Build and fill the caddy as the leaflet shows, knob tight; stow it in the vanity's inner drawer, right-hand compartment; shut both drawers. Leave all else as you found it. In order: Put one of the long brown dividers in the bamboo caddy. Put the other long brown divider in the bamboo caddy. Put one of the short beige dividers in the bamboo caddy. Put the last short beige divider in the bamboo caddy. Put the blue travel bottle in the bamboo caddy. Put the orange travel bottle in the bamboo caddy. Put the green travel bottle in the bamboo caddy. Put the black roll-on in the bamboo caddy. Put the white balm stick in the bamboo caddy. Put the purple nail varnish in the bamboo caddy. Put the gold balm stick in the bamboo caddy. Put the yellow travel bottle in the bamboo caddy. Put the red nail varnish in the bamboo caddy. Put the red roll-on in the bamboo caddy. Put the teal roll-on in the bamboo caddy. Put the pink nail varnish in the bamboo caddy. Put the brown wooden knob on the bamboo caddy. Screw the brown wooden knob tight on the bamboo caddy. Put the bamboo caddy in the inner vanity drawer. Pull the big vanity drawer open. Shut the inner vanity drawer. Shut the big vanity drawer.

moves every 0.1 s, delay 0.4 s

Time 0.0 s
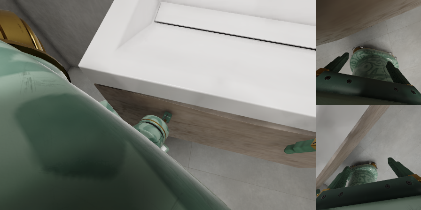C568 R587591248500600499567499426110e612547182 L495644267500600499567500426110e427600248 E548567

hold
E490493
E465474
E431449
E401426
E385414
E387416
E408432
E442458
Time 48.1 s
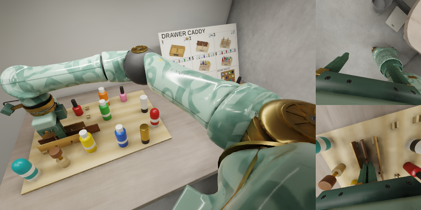C543 R419605326500600500461500592003e491543335 L401574207500600500575500567110e404525134 E448542

R511454503
R522459506e520471511
R537474510500501500500
R548489513
R553498514499501499500
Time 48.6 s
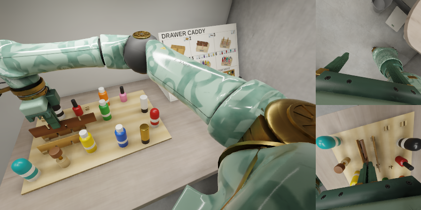C543 R420589327500600500461500592003e491536336 L401574207500600500575500567110e404525135 E448542

R553500514499502498500
R553500514
R553500514500501499500
R554500514
R554501514499502499500
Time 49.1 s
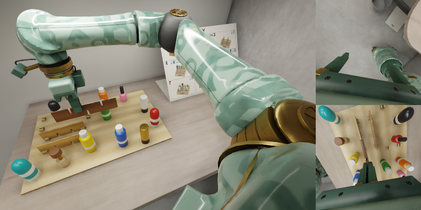C543 R442579333499600500462499593003e511527346 L401574207500600500575500567110e404525134 E448542

R553500514
R553500514500501499500
R553501514500501499500
R553501514
R553500514500501499500
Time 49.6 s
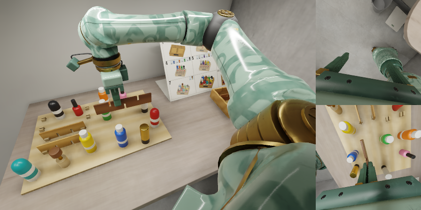C543 R470579340499600500465500594003e539528352 L401574207500600500575500567110e404525134 E448542

R553500514500502499500
R553500514
R553500514500501499500
R553500514500501499500
R552500514500501499500
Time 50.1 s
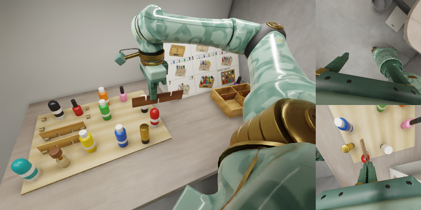C543 R498579348499600500466500594003e568534348 L401574207500600500575500567110e404525134 E448542

R553501514500501499500
R554501514500502499500
R553500514
R553500514500501499500
R553501514500501499500e520499472
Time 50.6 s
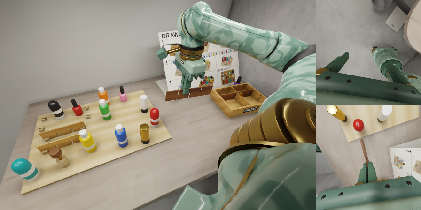C543 R526579356499600500468500595003e591542334 L401574207500600500575500567110e404525134 E448542

R553500513500502499500e519494472
R554499514e515494476
R553499514
R553501514500501499500
R551505513500502499500e507500486
